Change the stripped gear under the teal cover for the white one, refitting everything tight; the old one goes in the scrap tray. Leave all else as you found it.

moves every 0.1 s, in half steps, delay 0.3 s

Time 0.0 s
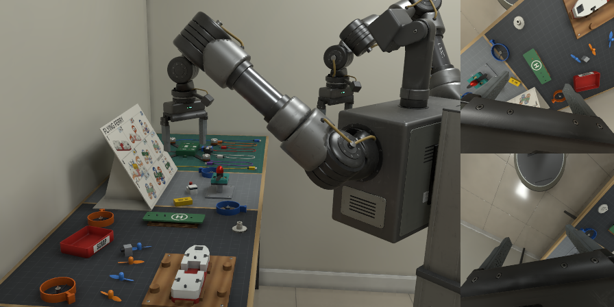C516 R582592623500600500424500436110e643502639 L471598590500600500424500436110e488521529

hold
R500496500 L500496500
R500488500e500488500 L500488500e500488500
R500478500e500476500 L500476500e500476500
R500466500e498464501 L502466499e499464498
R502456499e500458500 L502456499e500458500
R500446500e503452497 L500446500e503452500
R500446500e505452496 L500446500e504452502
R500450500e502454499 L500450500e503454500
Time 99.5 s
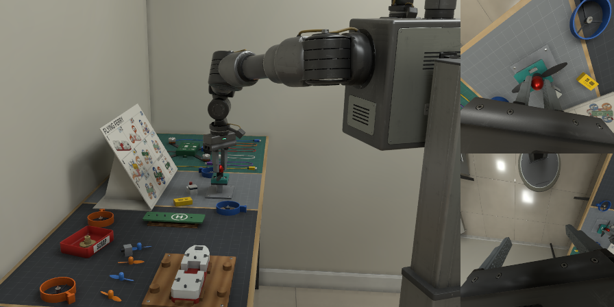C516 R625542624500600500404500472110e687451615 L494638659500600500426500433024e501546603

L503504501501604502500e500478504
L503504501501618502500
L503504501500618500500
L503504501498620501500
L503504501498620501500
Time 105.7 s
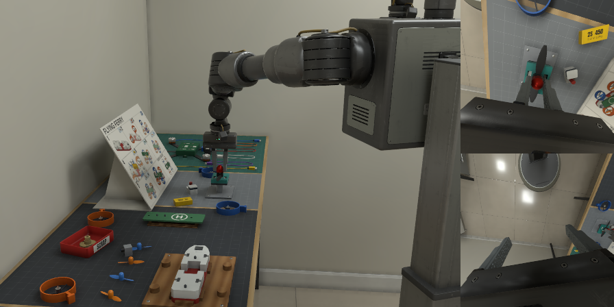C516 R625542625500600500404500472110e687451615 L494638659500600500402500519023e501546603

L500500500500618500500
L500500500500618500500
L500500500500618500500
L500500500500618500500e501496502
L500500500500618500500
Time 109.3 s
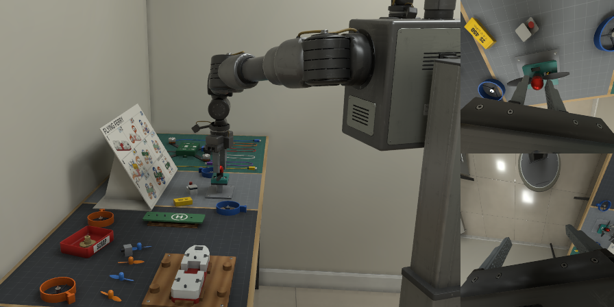C516 R625542625500600500404500472110e687451615 L494638659500600500529500596033e501548603

L500500500500382500500e501500502
L500502500500382500500
L501498502500382500500e502496504
L502500499500380500500e500496504
L502498499500382500500
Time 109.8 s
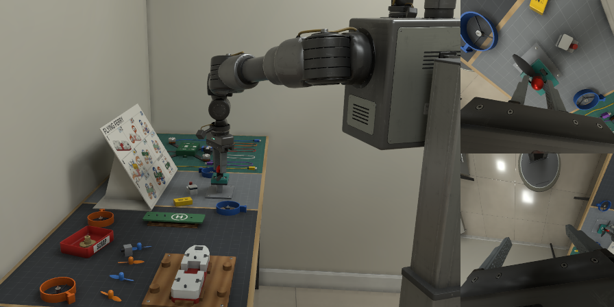C516 R625542625500600500404500472110e687451615 L494638659500600500440500580033e501548603

L499500498500384500500e500502500
L499500498500388500479e501496502
L500498500500422500500
hold
L500500500500518500500
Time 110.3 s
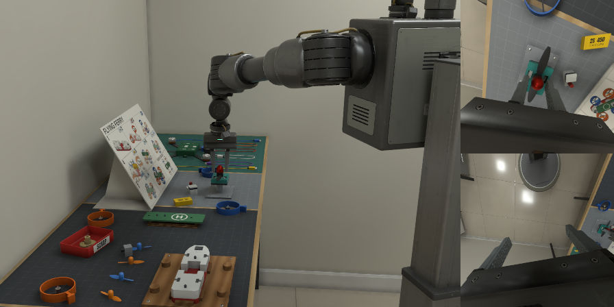C516 R625542625500600500404500473110e687451615 L494638659500600500401500489033e501548603

L500500500500558500500
L500500500500590500500
L500500500500610500500
L500500500500616500500e497476504
L500500500500618500500
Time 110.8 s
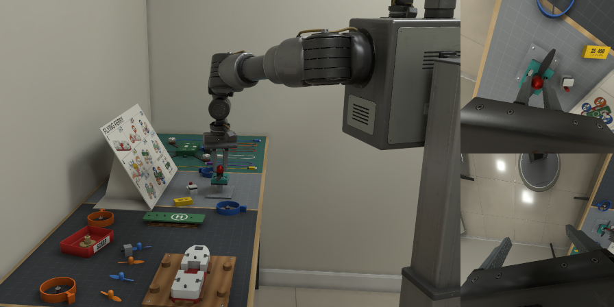C516 R625542624500600500404500472110e687451615 L494638659500600500400500500023e501546603

L500500500500616500500
L500500500500618500500
L500500500500618500500
L500500500500618500500
L500500500500618500500e502490504
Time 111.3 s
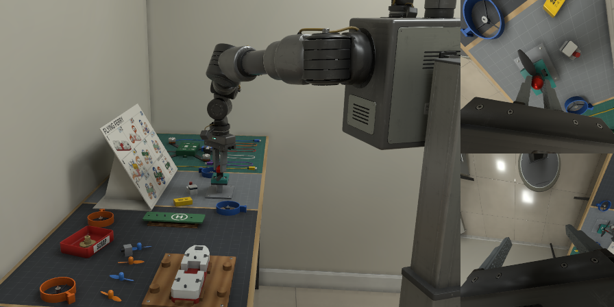C516 R625542625500600500404500472110e687451615 L494638659500600500449500586023e501541604

L500500500500618500500e501496502
L500500500500618500500e500502500
L500500500500618500500e501504502
L500500500500618500500
L500500500501618502500e500500500
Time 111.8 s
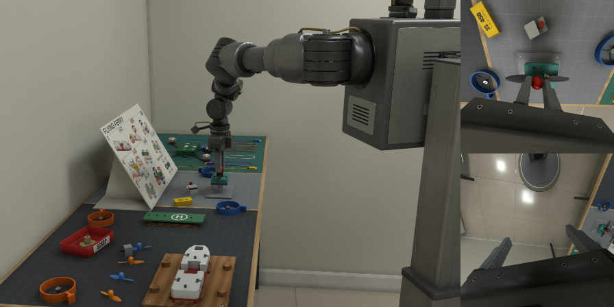C516 R625542625500600500404500472110e687451615 L494638659500600500548500588023e501539604

L500500500501618502500
L500500500500620500500e499504503
L500500500500618500500e499502503
L500500500500618500500e498508501
L500500500500618500500
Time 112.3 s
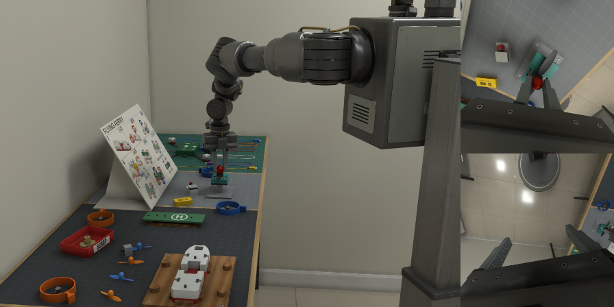C516 R625542625500600500404500472110e687451615 L494638659500600500600500503023e501538604

L500500500500612500510e501500502
L500500500500578500500
L500500500500540500500
L500500500500514500500
hold
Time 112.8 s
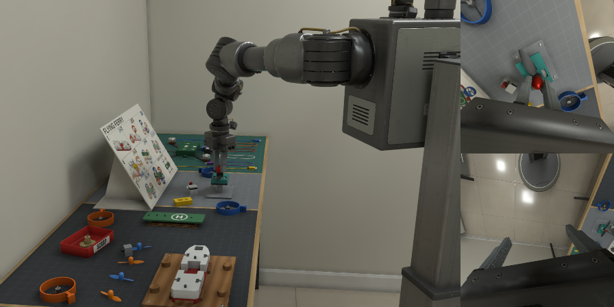C516 R625542625500600500404500472110e687451615 L494638659500600500565500424029e501538604

hold
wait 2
L500500500500470500500
L500500500500436500500
L500500500500406500500
L500500500500392500500
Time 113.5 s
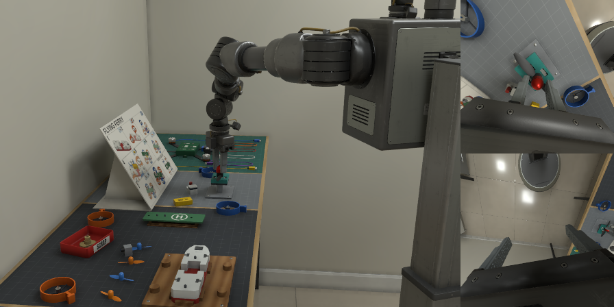C516 R625542625500600500404500472110e687451615 L494638659500600500557500417033e501538604

L500500500500384500500
L500500500500382500500
L502500499500382500500
L502500499498382501500
L500500500498382501500
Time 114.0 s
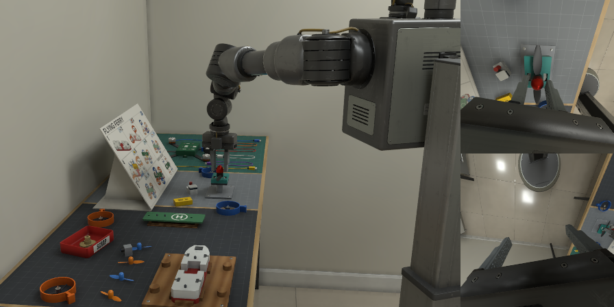C516 R625542625500600500404500472110e687451615 L494638659500600500600500492033e501544603

L502500499500382500500
L500500500500380500500e499506498
L499500498500382500500
L500498500500384500500e500498500
L500500500500384500500e500496500
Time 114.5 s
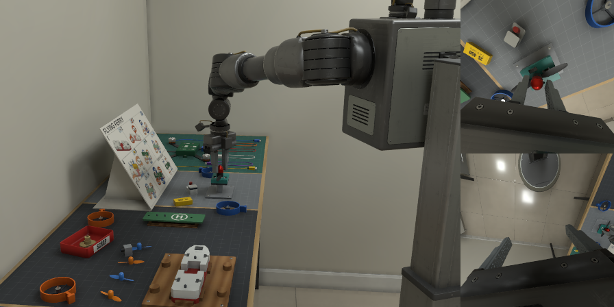C516 R625542625500600500404500472110e687452615 L494638659500600500556500583033e501548603

L501498502500382500500
L502500499500382500500e499502503
L499500498500382500500e497498499
L500500500500382500500e501496502
L502500499500382500500
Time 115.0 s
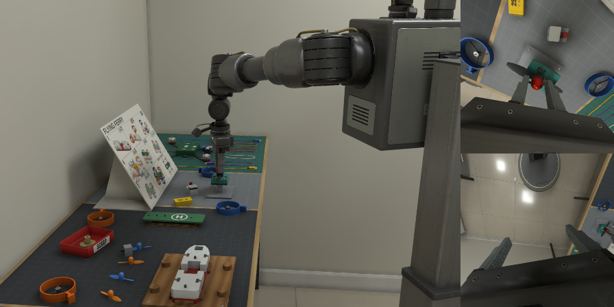C516 R625542625500600500404500472110e687452615 L494638659500600500467500595033e501548603

L502500499500382500500e500502500
L499500498500384500500e497498499
L500498500500388500479
L500498500500420500500e501498502
hold
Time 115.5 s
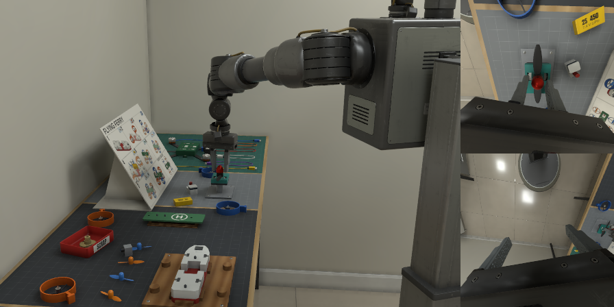C516 R625542625500600500404500472110e687451615 L494638659500600500402500520033e501548603

L500498500500518500500
L500498500500558500500
L500500500500590500500
L500500500500608500500
L500500500500616500500
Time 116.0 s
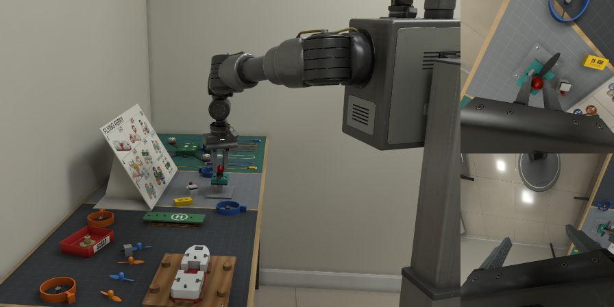C516 R625542625500600500404500472110e687451615 L494638659500600500405500469024e501548603

L500500500500620500500
L500500500500616500500
L500500500500618500500e501472506
L502500499500618500500
L502500499500616500500
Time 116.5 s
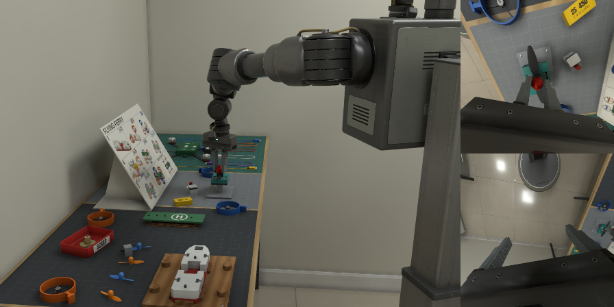C516 R625542625500600500404500472110e687451615 L494638659500600500425500566024e501543603

L502500499498618501500e505490502
L502500499500618500500e501500502
L502500499500618500500e499504498
L502500499500618500500
L502500499500618500500e500498500
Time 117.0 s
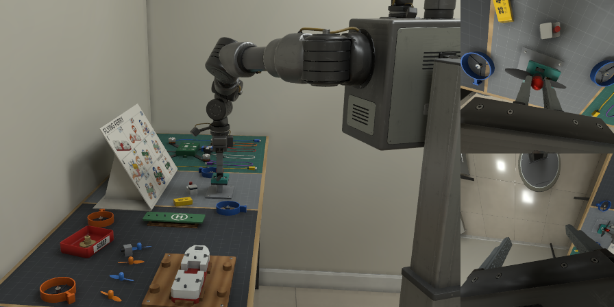C516 R625542625500600500404500472110e687451615 L494638659500600500519500598024e501539604

L502500499500620500500e499504503
L502500499500618500500e498508501
L502500499500616500500e500502500
L502500499500616500500e500502500
L500500500500618500500
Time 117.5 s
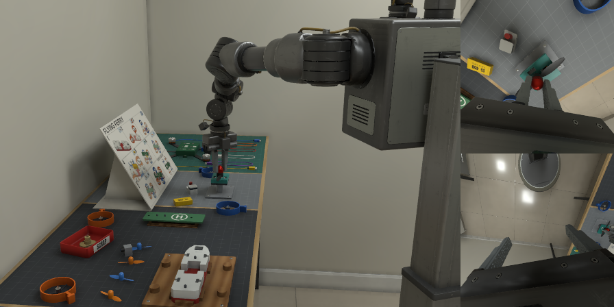C516 R625542625500600500404500472110e687451615 L494638659500600500594500533023e501539604

L500500500500618500500e501500502
L500500500500612500510e501506502
L500500500500576500500
L500500500500538500500
L500498500500512500500
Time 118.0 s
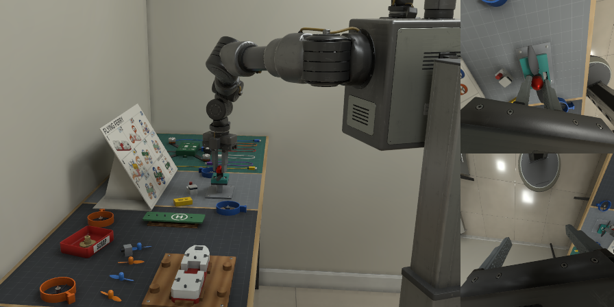C516 R625542625500600500404500472110e687452615 L494638659500600500576500435023e501539604

hold
L502498499500500500500
hold
hold
hold
